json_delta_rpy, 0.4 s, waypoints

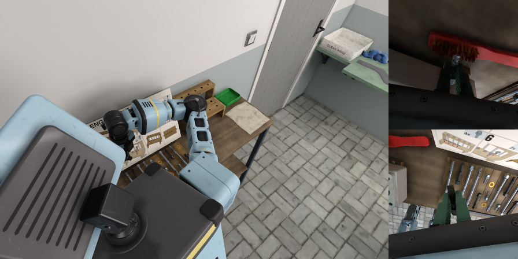R 400 -200 196, 0 0 -100, 31 -95 0, 10. L 457 31 52, -31 -5 -95, 11 -99 2, 10. Base. Camera -121 34 1002, 39 -52 -76, -75 -66 7

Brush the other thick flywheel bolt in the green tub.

{"right": {"position": {"x": 1.7, "y": 3.4, "z": -2.2}, "rotation": {"roll": -0.5, "pitch": 0.3, "yaw": -0.3}, "grip": 0.00}, "left": {"position": {"x": -0.2, "y": 2.5, "z": 2.5}, "rotation": {"roll": 0.4, "pitch": 0.5, "yaw": 0.0}, "grip": 0.00}, "base": {"forward": 0.0, "left": 0.3, "turn_left": 0.0}}
